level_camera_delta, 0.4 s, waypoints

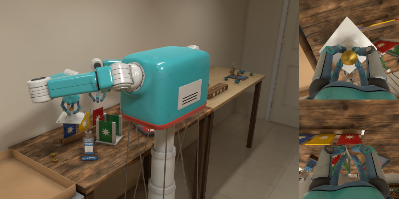R -292 637 1770, 0 100 -1, 99 0 14, 24, tips 0 -19 123, 19 0 123, 0 19 123, -19 0 123. L -395 621 1530, -12 95 27, 8 -26 96, 23, tips 0 18 121, 18 0 121, 0 -19 121, -18 0 120. Base. Camera 829, 1 33 94, 100 -3 0

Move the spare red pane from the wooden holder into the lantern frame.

R502563500500498501501t500499501i500500500m500500501r499500501 L500499500500500500485t500492496i483495491m499520488r518496489 B500500500
